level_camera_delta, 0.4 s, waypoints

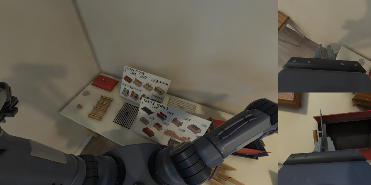R 742 654 174, -6 94 -34, -98 0 18, 17. L -603 412 190, -62 78 -2, -2 0 100, 17. Base. Camera 790, 0 77 63, 100 0 0

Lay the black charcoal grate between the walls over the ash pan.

R384425541501488495504 L499500500 B500500500
